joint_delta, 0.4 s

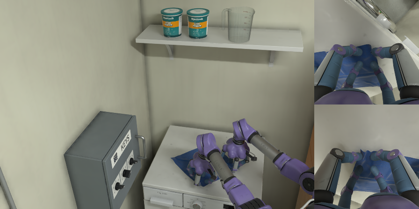R joints 44 -15 58 132 113 93, 749 -92 870, 17 3 -99, 52 85 11, 39, tips 0 -30 177, 28 0 176, 0 29 177, -28 0 176. L joints 43 -14 60 27 -114 -9, 746 108 870, 17 -2 -99, -57 81 -11, 40, tips 0 31 177, 29 0 176, 0 -29 176, -28 0 176. Camera -308 838 2087, 77 -37 -51, -46 -88 -6

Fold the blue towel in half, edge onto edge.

R496500504505497502487t500506499i492500497m500492497r508500497 L496501504504502499487t500494499i492500497m500508497r508500497
